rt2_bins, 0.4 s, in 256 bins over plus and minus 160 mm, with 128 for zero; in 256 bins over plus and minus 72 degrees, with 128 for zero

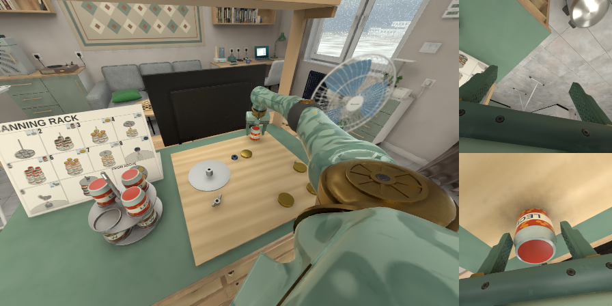R 497 -716 47, 11 -14 -98, 77 64 0, 74. L 443 315 309, 43 -1 -90, -1 100 -1, 110. Base. Head -52 39. Camera 160 -67 490, 48 -61 -63, -78 -62 0

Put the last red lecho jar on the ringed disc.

0 128 128 128 128 128 128 161 128 128 128 128 128 128 0 128 128 128 128 128
